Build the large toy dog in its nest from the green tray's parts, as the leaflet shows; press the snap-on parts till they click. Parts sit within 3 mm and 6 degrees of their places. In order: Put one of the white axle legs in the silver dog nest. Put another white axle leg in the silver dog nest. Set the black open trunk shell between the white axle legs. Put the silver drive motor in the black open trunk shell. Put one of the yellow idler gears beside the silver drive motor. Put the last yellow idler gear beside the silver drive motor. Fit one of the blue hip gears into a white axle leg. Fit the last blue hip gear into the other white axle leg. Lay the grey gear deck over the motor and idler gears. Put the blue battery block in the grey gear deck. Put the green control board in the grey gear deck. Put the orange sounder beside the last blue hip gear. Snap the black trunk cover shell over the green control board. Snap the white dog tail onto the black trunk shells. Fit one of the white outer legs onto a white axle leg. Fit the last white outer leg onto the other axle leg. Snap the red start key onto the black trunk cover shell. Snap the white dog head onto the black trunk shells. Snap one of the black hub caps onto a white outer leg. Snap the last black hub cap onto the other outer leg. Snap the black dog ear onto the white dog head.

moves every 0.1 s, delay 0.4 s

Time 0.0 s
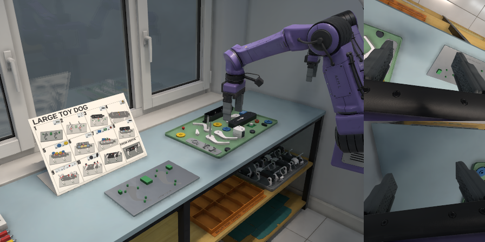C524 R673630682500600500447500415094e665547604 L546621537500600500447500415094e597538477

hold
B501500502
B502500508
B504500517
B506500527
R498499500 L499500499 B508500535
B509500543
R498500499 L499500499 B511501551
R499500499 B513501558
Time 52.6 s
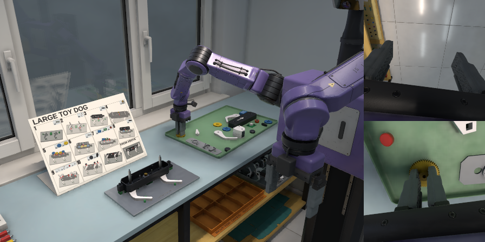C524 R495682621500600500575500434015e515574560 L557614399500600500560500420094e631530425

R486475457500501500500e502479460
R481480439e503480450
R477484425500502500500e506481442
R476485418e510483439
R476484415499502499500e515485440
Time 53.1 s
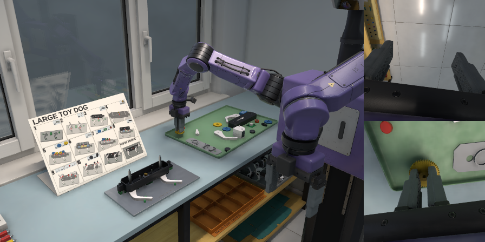C524 R494675617500600500575500434015e516570555 L557614399500600500560500420094e631531425

R476484414e518488442
R475484414499502499500e521491445
R474485414e522494449
R474488415499502500500e522498454
R473491415e520503459
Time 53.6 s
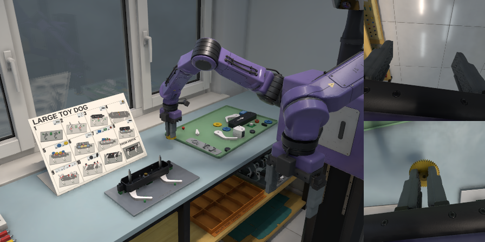C524 R484668585500600501573501432015e519562531 L557614399500600500560500420094e631530425

R471494416499502500500e516508465
R469497417e512513469
R468499419500502500500e507516475
R468502425e503519481
R473508439e497521488
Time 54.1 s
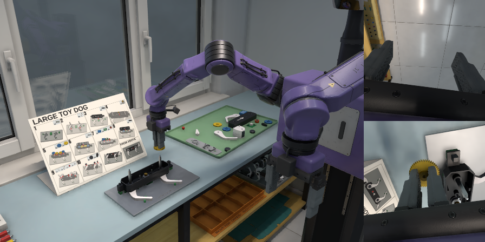C524 R472662549500600500572500430015e528560509 L557614399500600500560500420094e631530425

R479514456e494521493
R488516475e494517496
R494515489
R498509497
hold
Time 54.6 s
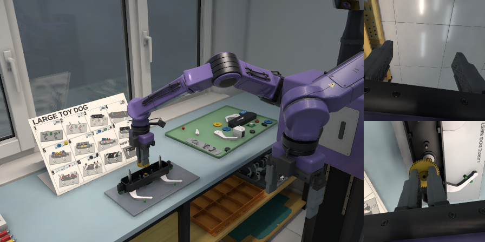C524 R460663518500600501570501429015e531567499 L557614399500600500560500420094e631530425

hold
hold
R500501500
hold
R500503500
R500504500
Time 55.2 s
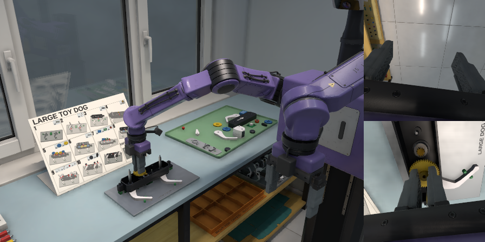C524 R457667514500600500570500429015e529572498 L557614399500600500560500420094e631530425

R500506501
R500507500
R500507500
R500507500
R500506500
R500506500
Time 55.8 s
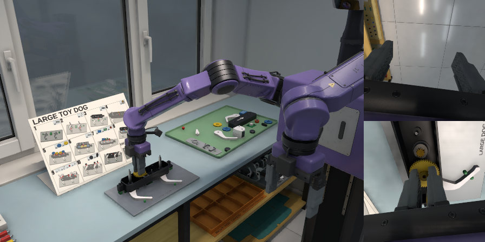C524 R457669514500600500570500429015e529572498 L557614399500600500560500420094e631530425

R500506500
R500507500
R500507500
hold
hold
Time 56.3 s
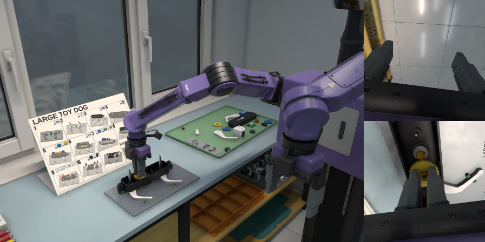C524 R457672514500600500570500429015e528574498 L557614399500600500560500420094e631530425

hold
hold
R501501500499500499515
R501501500499500499509
hold
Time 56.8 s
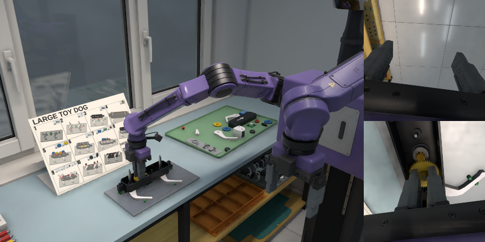C524 R457674514500600500570500429015e527575498 L557614399500600500560500420094e631530425

R500501500500500500500
hold
hold
R500500500
R500495500
R501486502
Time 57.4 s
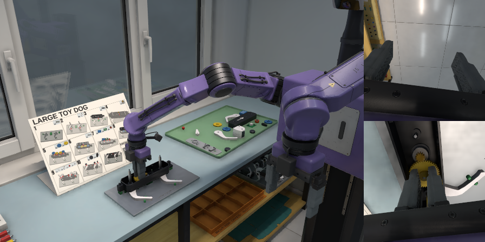C524 R457674514500600500570499429024e527575499 L557614399500600500560500420094e631530425

R504470506500501500500e509482499
R509459515e514474499
R519455530500501500500
R528461546500502500500
R537475560e513467511
R541487568500503499500e508474514
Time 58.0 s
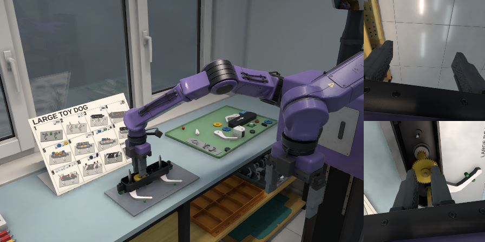C524 R458668515500600500570500429024e528572499 L557614399500600500560500420094e631530425

R544496572500503499500e503480517
R545499572501503499522e499482521
R546501573501503500500e496484525
R546500573501503500500e493486528
R545500573e490489532
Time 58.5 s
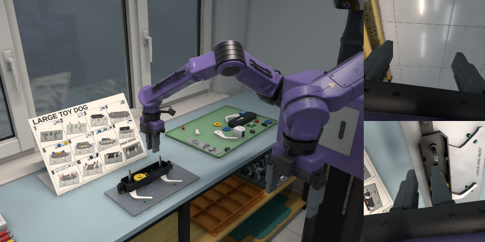C524 R471656536500600499568500426024e534559501 L557614399500600500560500420094e631530425

R545500573501503499500e488491536
R545501573501503499500e487493541
R545501574501503499500e487496545
R545500574500503500500e488498548
R546500574501503500500e489501551
